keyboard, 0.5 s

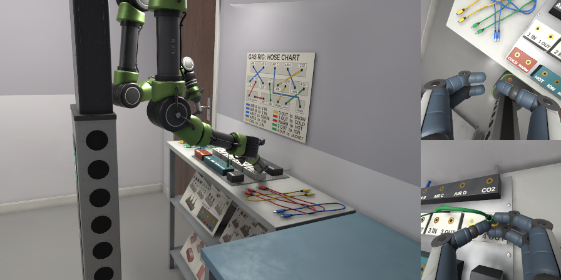R 216 433 1286, 50 68 54, 54 24 -80, 0, tips 0 -8 129, 12 12 131, -12 0 126. L -92 272 1562, -12 95 28, 77 27 -57, 16, tips 0 17 129, 12 -16 131, -12 -16 131. Base. Camera 1334, 1 24 97, 100 -3 0

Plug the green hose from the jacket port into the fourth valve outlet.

R> d4 r3 w2 thumb 0 -6 4 index 0 8 7 middle 0 1 1
